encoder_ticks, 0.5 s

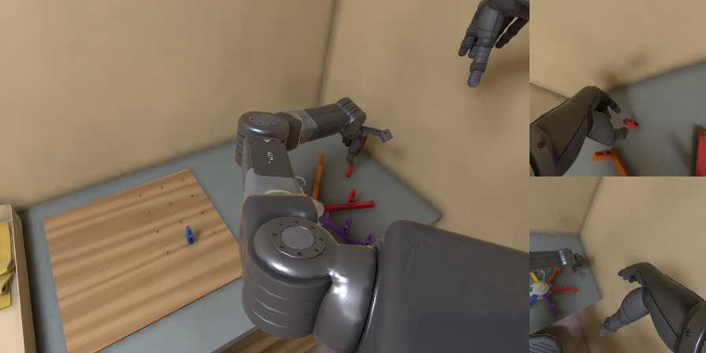R joints 126 9 -82 84 -91 98 -105, 435 45 505, -1 0 -100, 100 0 -1, 96, tips 15 -12 123, 21 106 124, 4 106 125, -13 107 122, -28 104 102. L joints 77 28 -91 58 70 -42 23, 661 179 83, 0 0 -100, -96 27 0, 18, tips 15 -24 125, 15 -70 126, 7 -43 74, -10 -40 66, -21 -39 60. Torso joints 387. Base. Camera -176 200 741, 69 21 -69, 33 -94 4
3484,2151,1110,3002,1007,3157,849,96,15,-12,123,21,106,124,4,106,125,-13,107,122,-28,104,102,2921,2363,1007,2713,2843,1567,2311,18,15,-24,125,15,-70,126,7,-43,74,-10,-40,66,-21,-39,60,387,0,0,2048

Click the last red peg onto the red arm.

3484,2150,1110,3002,1007,3157,849,96,15,-12,123,21,106,124,4,106,125,-13,107,122,-28,104,102,2915,2360,1010,2704,2854,1574,2288,18,15,-24,125,15,-70,126,7,-43,74,-10,-40,66,-21,-39,60,387,0,0,2048
